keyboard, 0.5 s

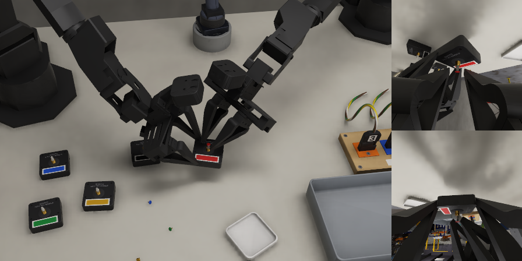R -2 624 522, 66 75 -6, 12 -2 99, 55. L 23 600 521, -58 68 -44, 63 4 -77, 22. Camera 691, 0 74 67, 100 0 0

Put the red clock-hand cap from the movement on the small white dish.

R> x4 L> x18
